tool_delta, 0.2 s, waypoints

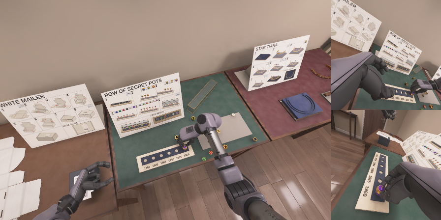R 108 832 250, -6 97 -24, -100 -7 -3, 10, tips 15 33 124, 22 61 126, 5 55 125, -12 41 61, -27 39 55. L -226 641 82, 84 43 34, 47 -23 -85, 48, tips 15 -15 124, 23 -78 125, 5 -78 125, -11 -40 66, -27 -38 59. Base. Head -17 60. Camera 877, 0 87 50, 100 0 0

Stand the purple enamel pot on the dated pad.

R499500502500500500490t501503499i500496499m500501500r500500501l500500500 L500500500t500500500i500499500m500500500r500500499l500500500
